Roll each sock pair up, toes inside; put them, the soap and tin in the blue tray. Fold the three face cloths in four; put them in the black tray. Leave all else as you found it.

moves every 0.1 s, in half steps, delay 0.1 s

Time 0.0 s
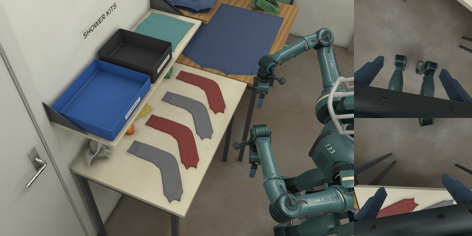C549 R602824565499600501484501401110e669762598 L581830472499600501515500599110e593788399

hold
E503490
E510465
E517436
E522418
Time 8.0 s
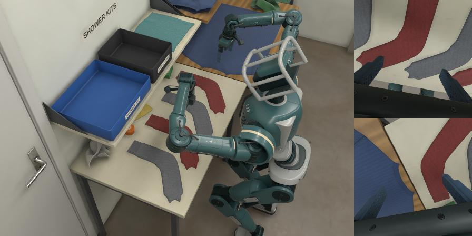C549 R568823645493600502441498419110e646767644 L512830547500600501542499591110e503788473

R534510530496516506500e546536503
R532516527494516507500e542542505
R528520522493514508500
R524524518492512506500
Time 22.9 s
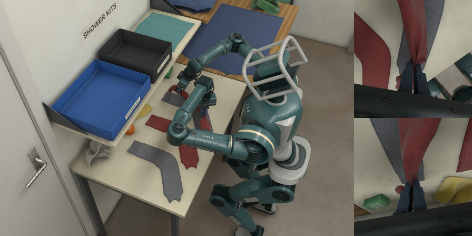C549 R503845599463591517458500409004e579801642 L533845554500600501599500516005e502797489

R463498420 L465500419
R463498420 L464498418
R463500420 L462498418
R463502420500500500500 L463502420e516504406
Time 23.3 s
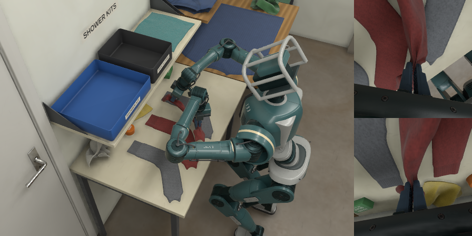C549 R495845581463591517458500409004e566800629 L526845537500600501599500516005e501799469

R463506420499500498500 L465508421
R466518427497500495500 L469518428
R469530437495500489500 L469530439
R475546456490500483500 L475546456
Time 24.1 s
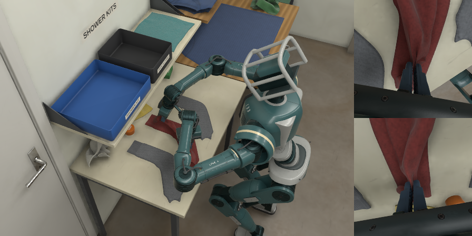C549 R484858559479597509458500409004e552806604 L515858515500600500599500516005e509807441

hold
L500500500
hold
hold
R498504501497502495500 L500502500
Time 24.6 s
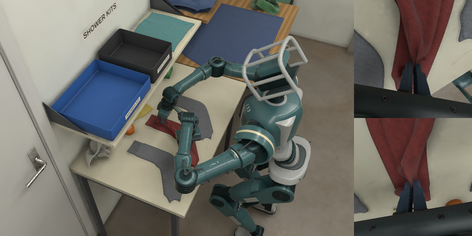C549 R483859559480598509458500409004e552807602 L514859514500600500599500516005e510808440

R498508501496502491500 L498508501
R498514501494500487500 L498514501
R498518501493500485500 L498516501
R498520501492500484500 L498516501
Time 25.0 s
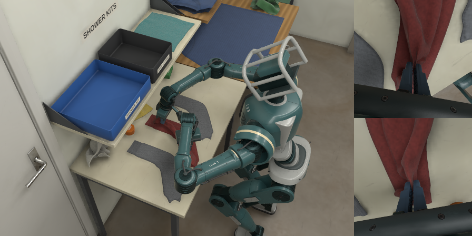C549 R483860559485599507457500410004e551808600 L514860514500600500599500516005e510809440

R498518501492500484500 L498516501
R498514501493500485500 L498514501
R500510500495500489500 L500510500
R501506502
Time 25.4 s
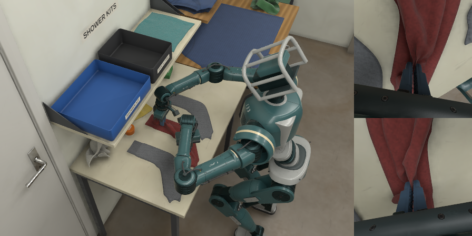C549 R483864559498600501458500409004e550811595 L514864515500600500599500516005e509810440

hold
L500500500
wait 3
R500502500 L500502500
hold
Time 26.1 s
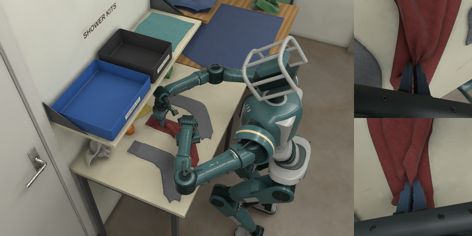C549 R483865559500600500458500409004e550811594 L514865515500600500599500516005e510810440

L500504500
R498502501
hold
hold
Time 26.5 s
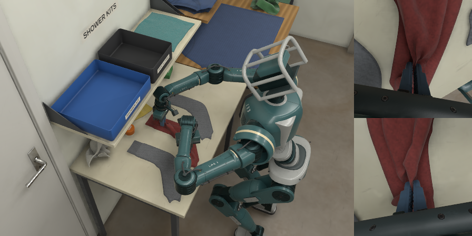C549 R483865559500600500458500409004e550811594 L514865515500600500599500516005e510811440

hold
R500502500500500500540 L500502500500502500540
R500502500500500500540 L500502500500502500540
R500502500500500500540 L500500500500500500540
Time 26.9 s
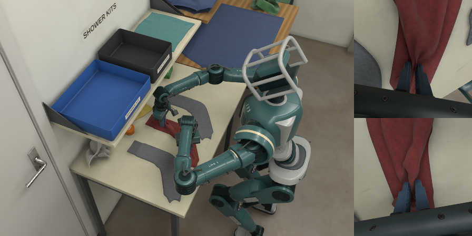C549 R483865559500600500458500409010e550811593 L514865515500600500599500515010e510811440

R500500500500500500535 L500500500500498500535
hold
hold
hold
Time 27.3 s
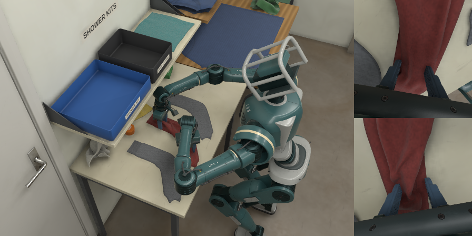C549 R483866559500600500457500409046e550811593 L514865515500600500599500516046e510811440

hold
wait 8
R502490499501500502500
R502480499502500504500
R504468500503500507500
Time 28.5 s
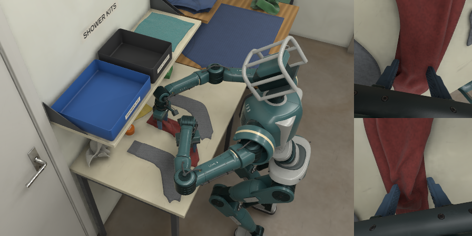C549 R483864559500600500458500409054e550811594 L514865515500600500599500516054e510811440

R504462500505500511500
R507460501508500516500
R508462498509500520500
R508470498508500518500
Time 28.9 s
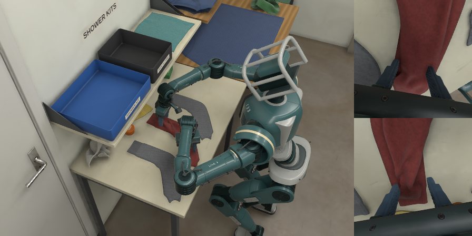C549 R484856559490599505458500409054e551807599 L514865515500600500599500516054e510811440

R504480500506500513500
R503492501503500507500
hold
hold
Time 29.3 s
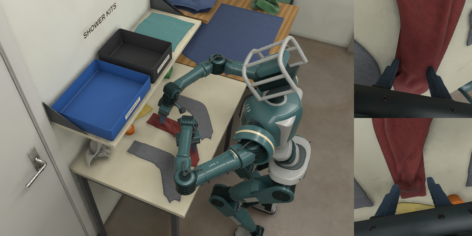C549 R485853559481598509458500409054e552804603 L514865515500600500599500516054e510811440

hold
R500500500496506497495
R500500504494514496500
R500502509492524497496
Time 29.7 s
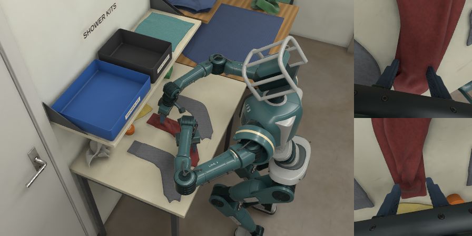C549 R485853559482598508456499410050e552804603 L514865515500600500599500516054e510811440

R499504512489530496500
R499504512489534494500
R500504513489534494500
R499502512487534495500
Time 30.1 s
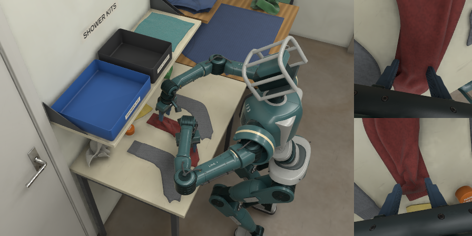C549 R485853561487599504436494423046e552805604 L514865515500600500599500516054e510811440

R499502512488534497500
R499504512489534496500
R499504512489532494500
R499502512489534494500
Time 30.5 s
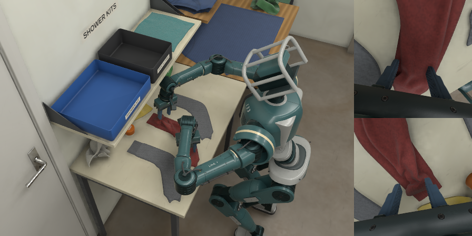C549 R485854564490599498419490442046e553806606 L514865515500600500599500516054e510811440

R499502512489534494500
R499504512487534495500
R497504512488532497500
R497502512489532496500
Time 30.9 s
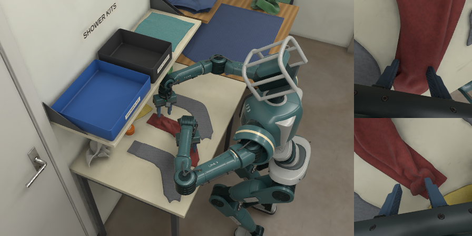C549 R484855567492599491407489465046e554808608 L514865515500600500599500516054e510811440

R498502510489534494500
R498502510489534494500
R499502512487534495500
R496502511488534497500
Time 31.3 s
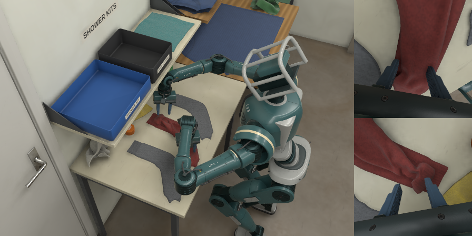C549 R484855568493599486401491487046e555810611 L514865515500600500599500516054e510811440

R497504512489534496500
R496502511489532494500
R496502511489532494500
R497502512487534495500
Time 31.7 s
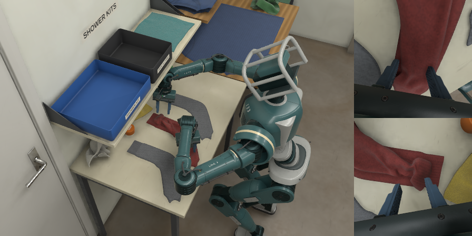C549 R483856571491597478401494515046e556811614 L514865515500600500599500516054e510811440

R497504512487532495500
R496512511489530496500
R493520510492526497500
R494524507
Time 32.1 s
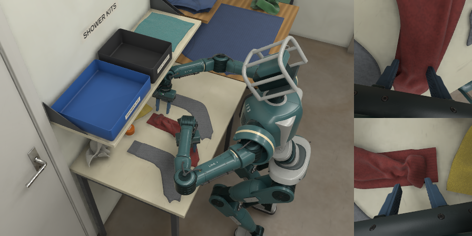C549 R483858574488595472408499538046e558814617 L514865515500600500599500516054e510811440

R494524505
R496516502500500500500
hold
hold
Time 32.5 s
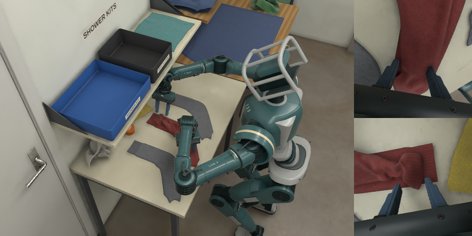C549 R482862575487595472409500542046e558816617 L514865515500600500599500516054e510811440

R499504498
R496508497
R493514494
R493516494500502500500
R494514496
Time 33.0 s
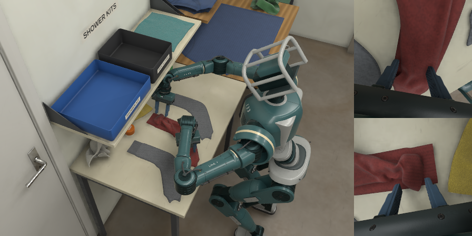C549 R481863574487595472409500542046e558817616 L514865515500600500599500516054e510811440

R495510498
hold
R499502498
hold
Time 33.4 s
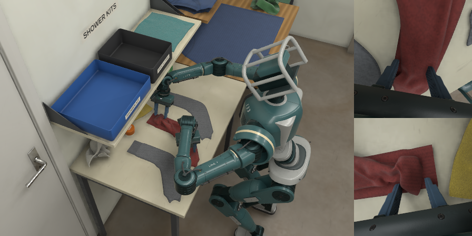C549 R480866573487595472409500542046e557818615 L514865515500600500599500516054e510811440

hold
R500500500500500500497
hold
R500500500500500500497
hold
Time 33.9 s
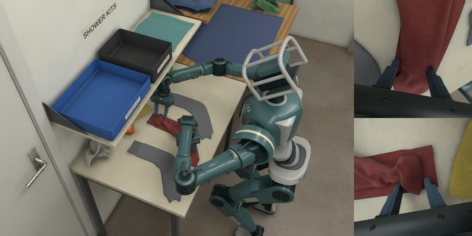C549 R480866573487595472409500542040e557818615 L514865515500600500599500516054e510811440

R500500500500500500497
hold
R500500500500500500497
hold
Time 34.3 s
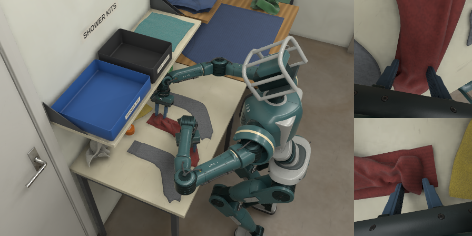C549 R480866573487595472409500542034e557818615 L514865515500600500599500516054e510811440

R500500500500500500497
hold
R500500500500500500497
hold
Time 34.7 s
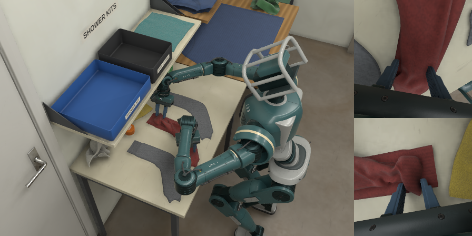C549 R480866573487595472409500542031e557818615 L514865515500600500599500516054e510811440

R500500500500500500497
hold
R500500500500500500497
hold
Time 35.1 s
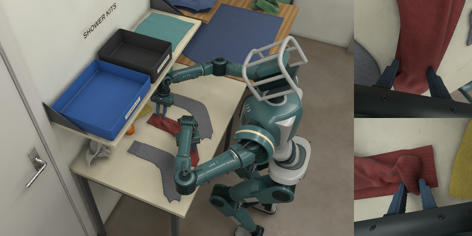C549 R480866573487595472409500542022e557818615 L514865515500600500599500516054e510811440

R500500500500500500497
hold
R500500500500500500497
hold
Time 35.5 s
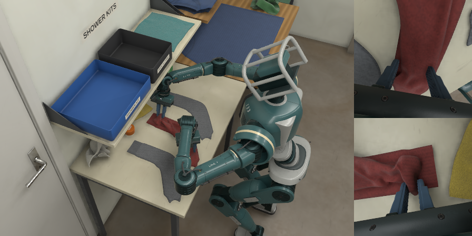C549 R480866573487595472409500542019e557818615 L514865515500600500599500516054e510811440

R500500500500500500497
hold
R500500500500500500497
hold
